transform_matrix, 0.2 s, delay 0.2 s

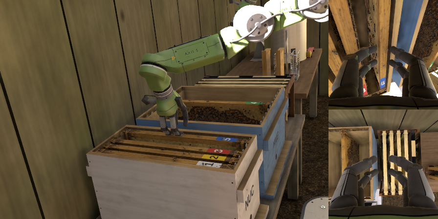R 548 -274 1046, 50 0 -87, -1 -100 0, 25, tips 18 -21 147, 18 21 147, -18 21 147, -18 -21 147. L 570 369 835, -1 -38 -92, 0 -92 38, 28, tips 18 22 147, 18 -22 147, -18 -22 147, -18 22 147. Base. Camera 73 1298 1276, 47 -82 -33, -88 -46 -13
right matrix: 0.867 -0.005 0.499 0.548 -0.004 -1.000 -0.004 -0.274 0.499 0.001 -0.867 1.046; gripper: 0.025; thumb: 0.018 -0.021 0.147; index: 0.018 0.021 0.147; middle: -0.018 0.021 0.147; ring: -0.018 -0.021 0.147
left matrix: 1.000 -0.002 -0.006 0.570 -0.004 -0.924 -0.381 0.369 -0.005 0.381 -0.924 0.835; gripper: 0.028; thumb: 0.018 0.022 0.147; index: 0.018 -0.022 0.147; middle: -0.018 -0.022 0.147; ring: -0.018 0.022 0.147
base: 0.000 0.000 0.000

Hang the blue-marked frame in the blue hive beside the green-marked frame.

right matrix: 0.867 -0.005 0.498 0.548 -0.005 -1.000 -0.002 -0.275 0.498 0.000 -0.867 1.045
left matrix: 1.000 -0.002 0.000 0.570 -0.002 -0.927 -0.375 0.368 0.000 0.375 -0.927 0.831; ring: -0.018 0.023 0.147
